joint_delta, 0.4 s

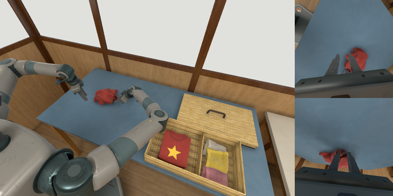R joints 73 23 -89 75 -68 46 -55, 690 51 812, 1 72 -69, -100 1 -1, 28. L joints 94 47 -91 126 83 -88 33, 533 208 942, 17 0 -99, 70 70 12, 36. Torso joints 661. Base. Camera 64 -476 1658, 64 26 -72, 38 -93 1

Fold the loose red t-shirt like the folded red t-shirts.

R497469490478485490513500 B500500500
